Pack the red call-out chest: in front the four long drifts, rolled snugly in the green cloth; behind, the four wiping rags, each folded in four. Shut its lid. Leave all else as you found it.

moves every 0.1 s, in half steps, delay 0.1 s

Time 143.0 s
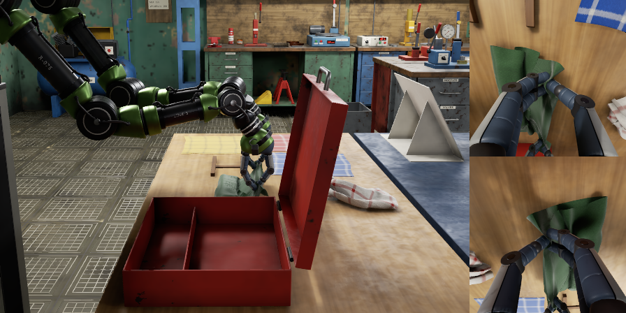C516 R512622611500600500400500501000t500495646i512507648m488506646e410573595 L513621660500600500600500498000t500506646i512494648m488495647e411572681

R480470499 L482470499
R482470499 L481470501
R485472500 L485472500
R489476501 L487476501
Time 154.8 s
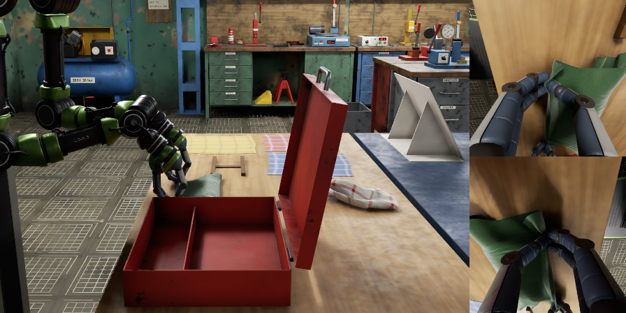C516 R454634611514599500401514501000t500495646i512507648m488505646e349590581 L453634661514599499599486498000t500506646i512494648m488495647e350590698

R494500499t500510494i500490495m500494497 L493498502t500490494i500508495m500508495
R492500498t500496498i500503498m500506499 L491498502t500504498i500495498m500495498
R488498499t500486499i500512499m500514500 L489500501t500514499i500487499m500486499
R488498499t500484500i500514500m500515501 L487498501t500516500i500485500m500485500
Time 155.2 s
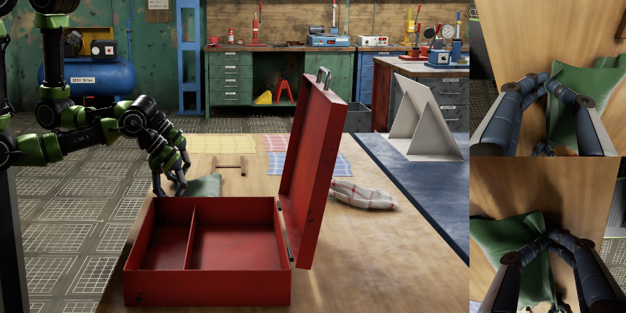C516 R454634611514599500401514501000t500494645i512507647m488506646e348590581 L453634662514599499599486498000t500506645i512494647m488494646e349589698

R487498501i500512500 L487498501t500514501
R487498501t500495500i500506500 L487498501t500506500i500495500
R487498501t500499500i500502500m500501500 L487498501t500501500m500499500
R487496501 L486498498
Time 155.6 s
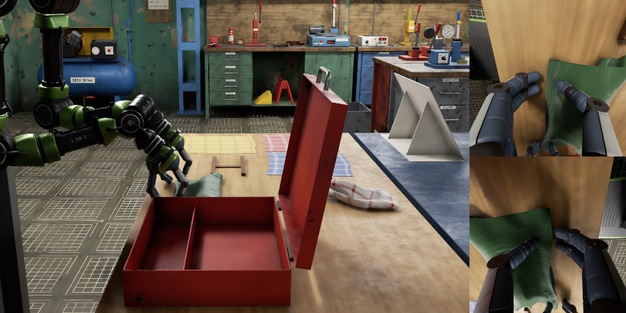C516 R452634611514599500401514501024t500479645i512520646m488520647e347589581 L451634662514599499599486498025t500522645i512480646m488480646e348589699

R487496501 L486496498
R490496499 L488496499
R490498499
L496498501
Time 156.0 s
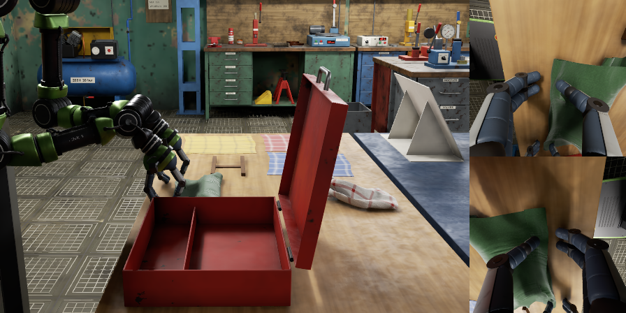C516 R451634611514599500401514501024t500479645i512520647m488520647e345589580 L449633662514599499599486498024t500521645i512480646m488480646e347589700

hold
hold
hold
R499492506t500491500i500509500m500509500 L498492493t500509500i500490500m500491500
